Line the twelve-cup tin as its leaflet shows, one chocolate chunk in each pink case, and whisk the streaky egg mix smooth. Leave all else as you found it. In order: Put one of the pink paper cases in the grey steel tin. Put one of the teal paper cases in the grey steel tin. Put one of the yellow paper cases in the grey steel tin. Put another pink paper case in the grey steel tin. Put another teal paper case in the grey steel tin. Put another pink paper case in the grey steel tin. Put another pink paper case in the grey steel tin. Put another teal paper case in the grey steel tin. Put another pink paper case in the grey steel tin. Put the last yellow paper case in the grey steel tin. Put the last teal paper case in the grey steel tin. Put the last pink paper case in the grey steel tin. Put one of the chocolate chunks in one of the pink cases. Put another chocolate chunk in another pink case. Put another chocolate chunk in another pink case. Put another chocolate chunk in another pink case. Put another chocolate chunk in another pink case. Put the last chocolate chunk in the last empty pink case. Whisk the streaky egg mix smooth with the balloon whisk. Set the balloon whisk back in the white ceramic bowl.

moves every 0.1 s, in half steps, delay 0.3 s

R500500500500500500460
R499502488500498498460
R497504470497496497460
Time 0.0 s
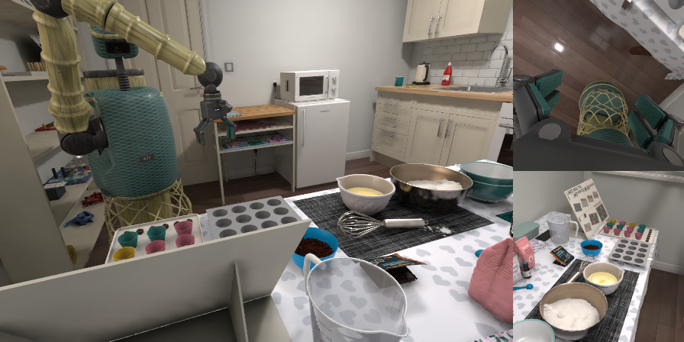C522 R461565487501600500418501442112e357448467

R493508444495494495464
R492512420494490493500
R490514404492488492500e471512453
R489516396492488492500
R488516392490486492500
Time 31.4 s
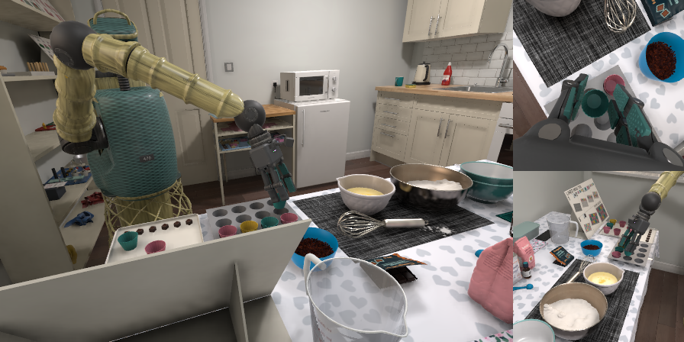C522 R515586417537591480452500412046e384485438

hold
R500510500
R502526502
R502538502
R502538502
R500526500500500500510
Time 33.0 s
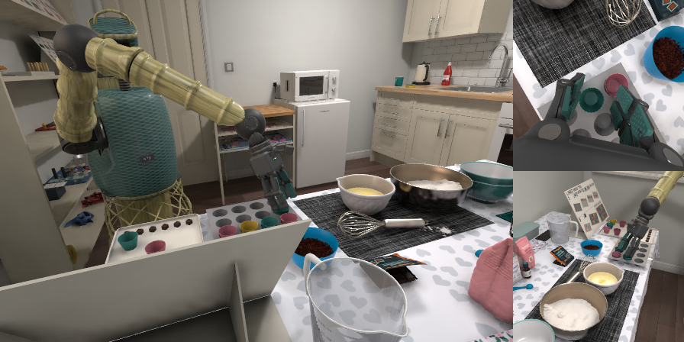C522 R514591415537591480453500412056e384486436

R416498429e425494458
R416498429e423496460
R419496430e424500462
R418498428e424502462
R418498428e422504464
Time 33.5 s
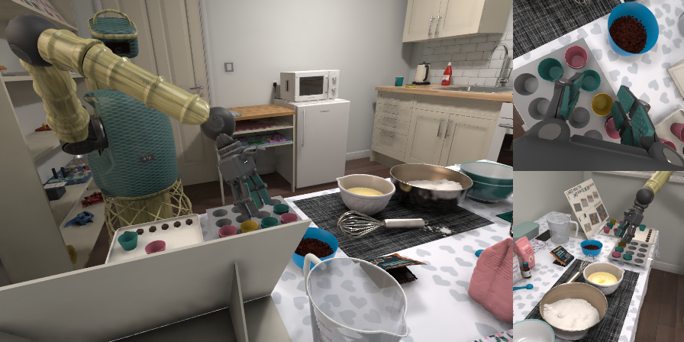C522 R493587397537591480453500412059e364482426

R419498432e425508468
R424498435e428512471
R434500443
R449506456
R467508471
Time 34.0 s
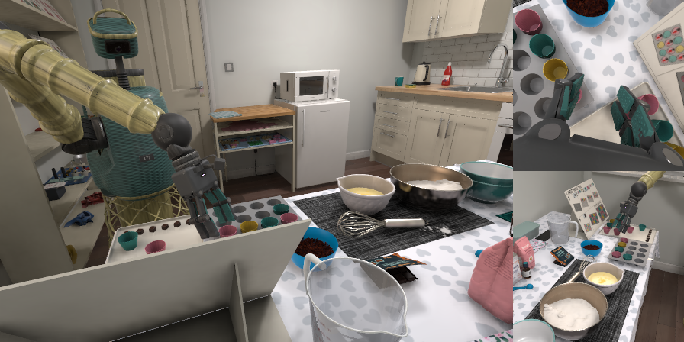C522 R470586377537590480453500412059e343483416

R480508482
R488504491
hold
R500500500
hold
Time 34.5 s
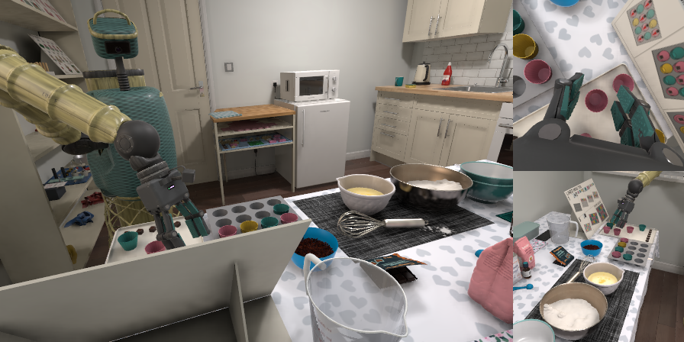C522 R457588366537591480453500412059e331485411

hold
R503514497
R505528497
R505534497
R502526500e506514490
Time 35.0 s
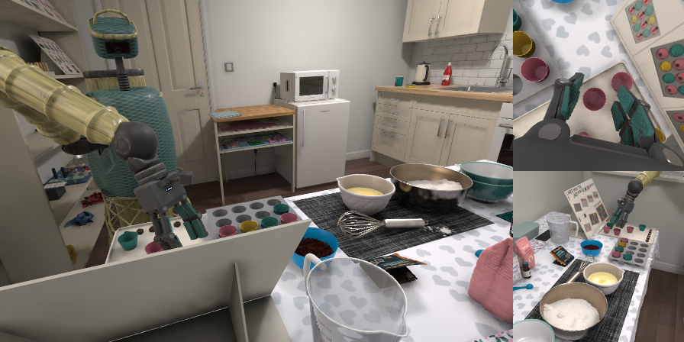C522 R457588366537591480452500412059e331485411

R500514502e500510492
Re500504498
hold
R500498502500500500485
hold
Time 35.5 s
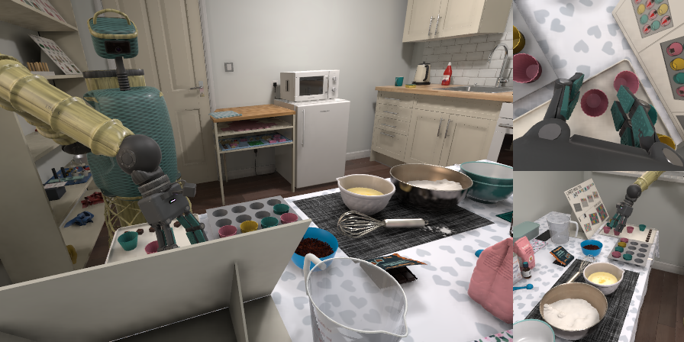C522 R458595365537591480452500412059e333488409

R500500500
hold
R500498500
R500484502
R505466505
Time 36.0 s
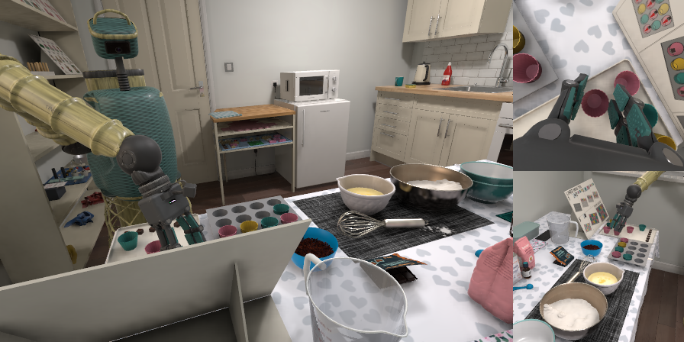C522 R458595365537591480452500412046e333489409

R516454517
R530452532
R546464551
R560480564e549480526
R567494571e560486528
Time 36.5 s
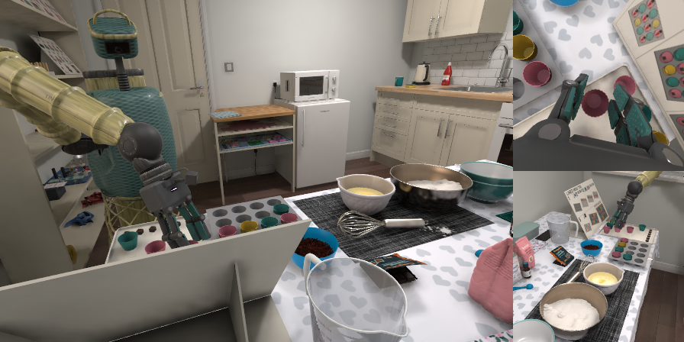C522 R460588368537591480452500412046e333486411

R567500571e565486532
R568500575e565486534
R568498575e566488536
R568498573e566492536
R567500571e564496537
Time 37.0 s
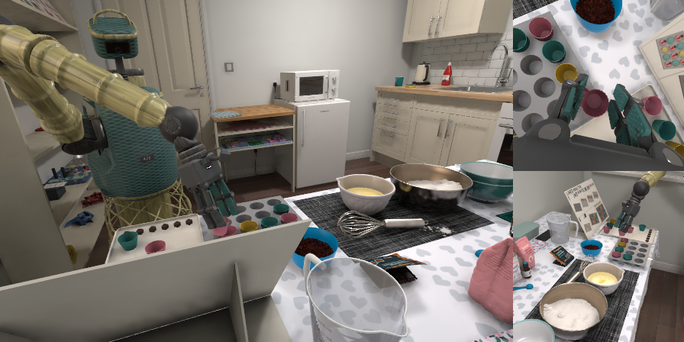C522 R477584386537591480452500412046e347480419

R565502567e561498535
R557504563e555500533
R544508548
R530510534
R519510522
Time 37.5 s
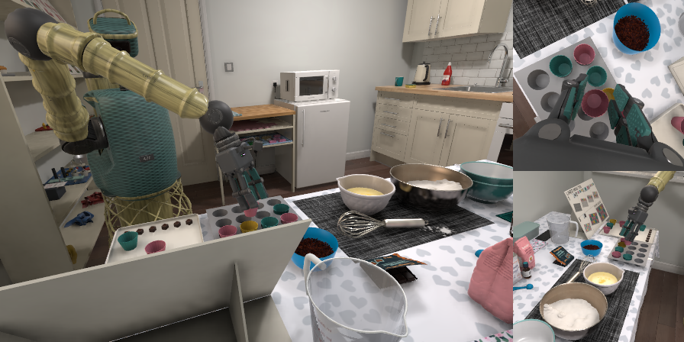C522 R495584406537591480452500412046e365478429

R511508512
R505506505
hold
hold
hold
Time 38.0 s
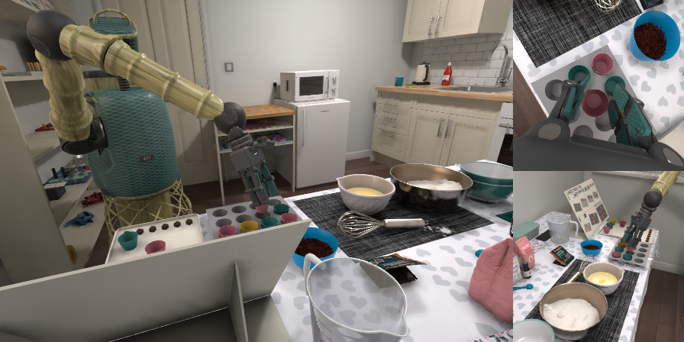C522 R502586413537591480452500412046e373479435

R500516500
R502534502
R502540502
R500532502500500500510e511514495
R498516502
R498506500
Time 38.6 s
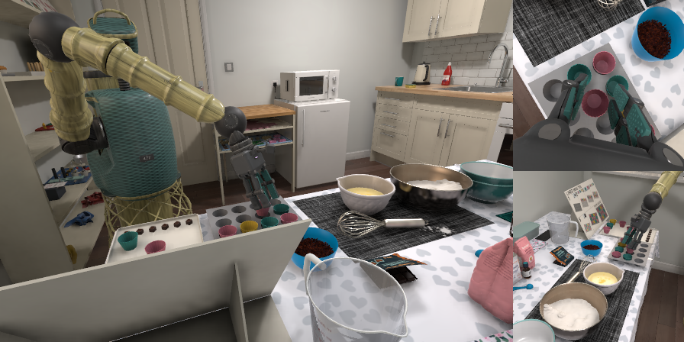C522 R502590413537591480453500412046e375480435

hold
R500496500
R495484497
R484468493
R461464480
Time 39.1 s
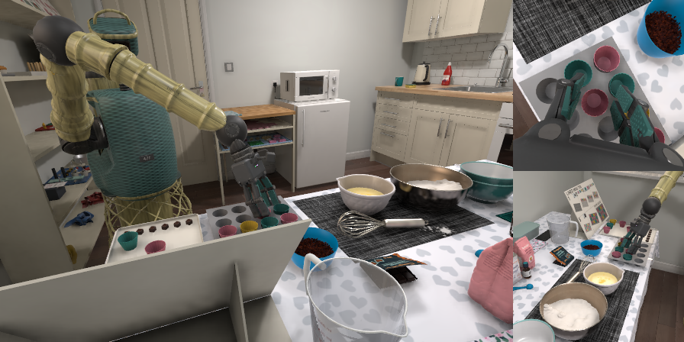C522 R502595413537591480453500412056e377482434

R437470465500500500503e435476478
R418484455500500500503e422480471
R409492451500500500503e417482470
R405496452500500500503e415486470
R405496450500500502503
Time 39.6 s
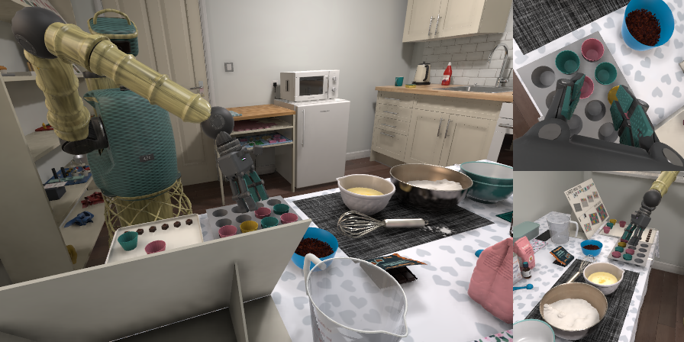C522 R491588407537591480453500412056e367477432

R406498449
R408498449e414498472
R406496449e407502472
R407498451
R412500454
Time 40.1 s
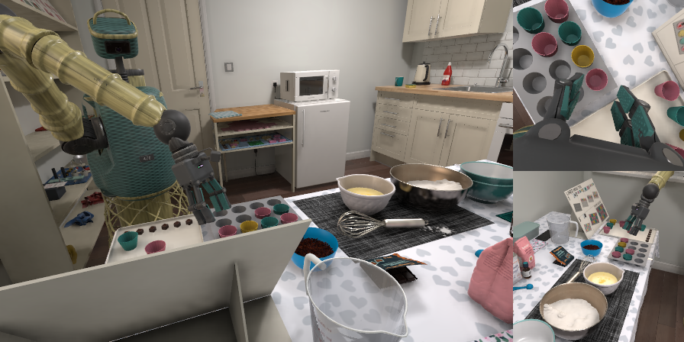C522 R466587393537591480453500412059e344473424

R420500457500500500500e420510481
R435504466
R451506474
R472506484
R484504491
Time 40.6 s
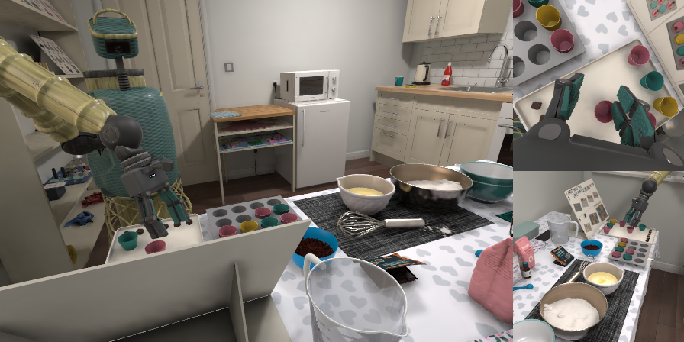C522 R441587380538590480453500412059e320474418

R491504496
hold
hold
hold
R504514499
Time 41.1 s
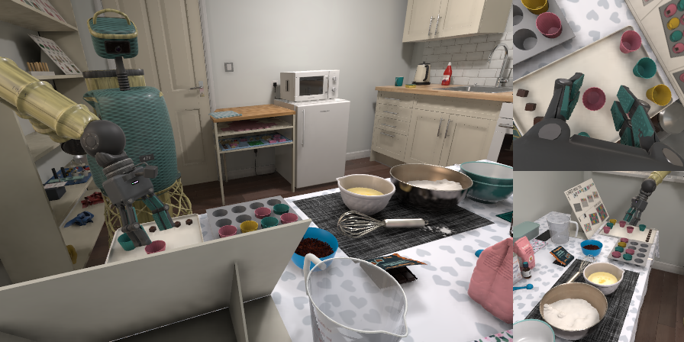C522 R435588377537591480453500412059e313476417

R505528497
R505534497
R502528500e510512491
R500516502
hold
hold
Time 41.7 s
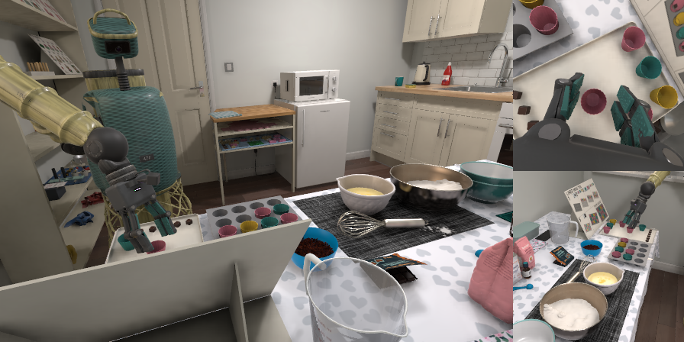C522 R436593376537591480453500412059e316477416

R500500502500500500485
R500500500
hold
hold
R500496502
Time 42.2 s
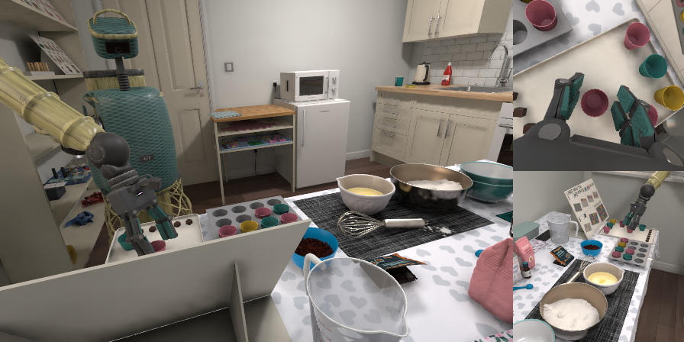C522 R436595376537591480453500412056e316478415

R502482502
R508464506
R524452517
R545450529
R569466542e551484517
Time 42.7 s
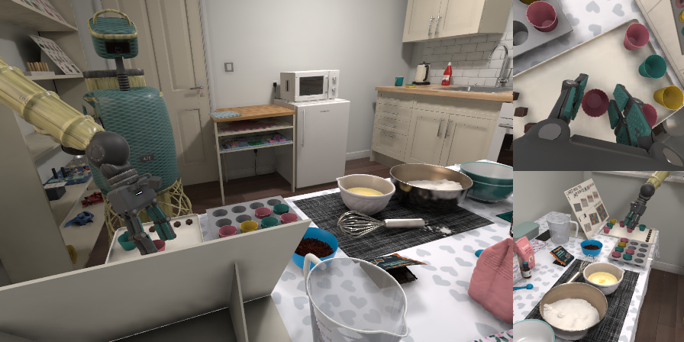C522 R436594376537591480453500412046e316478415

R585484550e576490518
R592498555e589490521
R593500559e590494525
R593500557e588496527
R593500557e587500530
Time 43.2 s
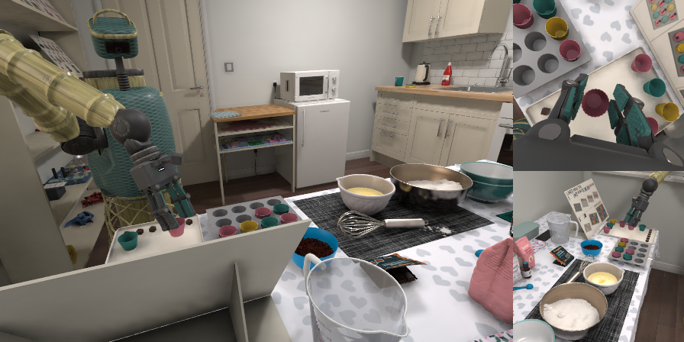C522 R450584385537591480453500412046e326473420

R589500556e582502528
R581502551e576506526
R564506539e562508521
R548510530e547510516
R531510518e531508509
